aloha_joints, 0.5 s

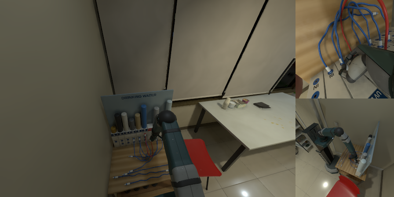R joints 2 63 92 4 -110, 641 -59 880, 46 -58 -67, -1 75 -66, 0, tips 19 37 105, 19 52 107, 7 44 65. Torso joints 802. Camera 24 156 1775, 83 -16 -54, -19 -98 0
[0.037, 1.105, 1.604, 0.061, -1.923, 0.00, 0.019, 0.037, 0.105, 0.019, 0.052, 0.107, 0.007, 0.044, 0.065, 0.802]

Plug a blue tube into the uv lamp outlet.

[0.039, 1.090, 1.645, 0.019, -1.924, 0.00, 0.019, 0.051, 0.098, 0.022, 0.040, 0.100, 0.007, 0.045, 0.062, 0.802]
